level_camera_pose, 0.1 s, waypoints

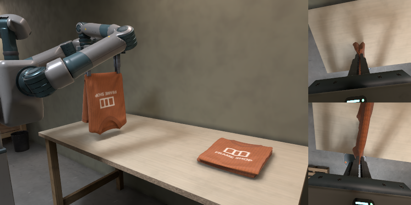R -395 76 1323, 0 100 0, 78 0 -63, 7. L -248 76 1502, 0 100 0, 78 1 -63, 7. Base. Camera 503, -1 19 98, 100 3 0
R401519581500600500578500437007 L438519625500600500578501437007 B500500500

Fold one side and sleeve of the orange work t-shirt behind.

R401519581500600500578500437004 L438519625500600500578501437008
